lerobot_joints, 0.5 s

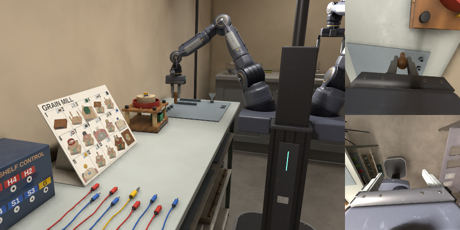R joints -7 9 16 84 -21 95 23, 403 -189 399, 0 0 -100, 0 -100 0, 110. L joints 33 27 -70 97 33 56 72, 94 625 139, 0 0 -100, -5 100 0, 24. Torso joints 590. Base. Camera -1453 73 474, 90 33 -27, 35 -94 0
{"right_j1.pos": -7.3, "right_j2.pos": 9.4, "right_j3.pos": 15.5, "right_j4.pos": 83.9, "right_j5.pos": -20.9, "right_j6.pos": 94.8, "right_j7.pos": 22.6, "right_grip.pos": 100, "left_j1.pos": 33.2, "left_j2.pos": 26.6, "left_j3.pos": -69.9, "left_j4.pos": 96.8, "left_j5.pos": 33.1, "left_j6.pos": 56.2, "left_j7.pos": 71.8, "left_grip.pos": 22, "t1.pos": 589.9, "forward.pos": 0.0, "left.pos": 0.0, "turn_left.pos": 0.0}

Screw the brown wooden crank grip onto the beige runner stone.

{"right_j1.pos": -7.3, "right_j2.pos": 9.4, "right_j3.pos": 15.5, "right_j4.pos": 83.9, "right_j5.pos": -20.9, "right_j6.pos": 94.8, "right_j7.pos": 22.6, "right_grip.pos": 100, "left_j1.pos": 35.9, "left_j2.pos": 27.8, "left_j3.pos": -75.1, "left_j4.pos": 91.7, "left_j5.pos": 35.7, "left_j6.pos": 63.1, "left_j7.pos": 87.7, "left_grip.pos": 12, "t1.pos": 589.9, "forward.pos": -0.1, "left.pos": 0.0, "turn_left.pos": 0.0}
